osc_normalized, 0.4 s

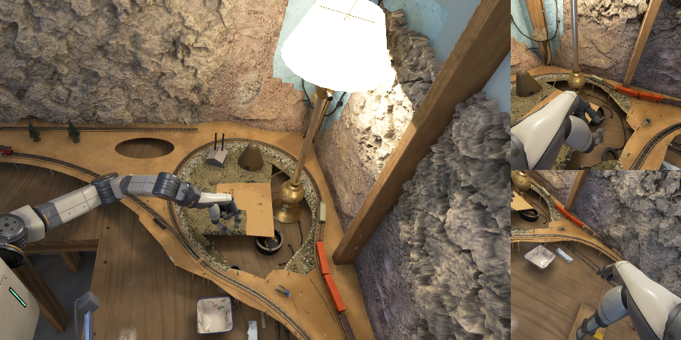R 431 -190 207, 0 0 -100, 100 0 0, 96, tips 15 -12 123, 21 106 124, 4 106 125, -13 107 122, -28 104 102. L 616 192 105, 43 -52 -74, -80 -59 -6, 3, tips 16 -33 122, 17 -58 123, 6 -44 73, -10 -40 65, -22 -39 58. Camera 504 -343 949, 18 65 -74, 98 -13 12

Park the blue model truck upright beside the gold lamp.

[-0.017, -0.033, 0.000, 0.000, 0.000, 0.000, -1.00, 0.000, 0.000, 0.000, 0.000, 0.000, 0.000, 0.000, 0.000, 0.000, 0.000, 0.000, 0.000, 0.000, 0.000, 0.000, 0.287, -0.314, -0.152, -0.036, -0.014, 0.028, 0.62, -0.006, 0.067, 0.017, -0.010, -0.062, 0.017, 0.000, -0.002, 0.009, 0.000, 0.000, 0.000, -0.003, 0.000, 0.007]
